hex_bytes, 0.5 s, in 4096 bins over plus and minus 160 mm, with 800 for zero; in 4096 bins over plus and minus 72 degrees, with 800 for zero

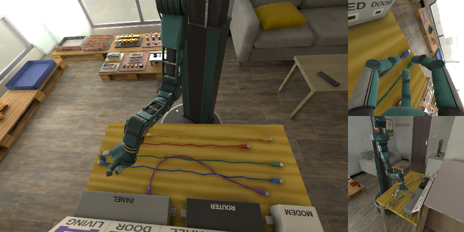R -333 625 225, -79 61 3, -28 -40 87, 31, tips 0 -24 153, 20 12 152, -21 12 152. Base. Camera 684, -8 82 57, 100 10 0

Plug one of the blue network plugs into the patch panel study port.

7FD81886A7D37E4830CA9800800800800800800800800800800800800
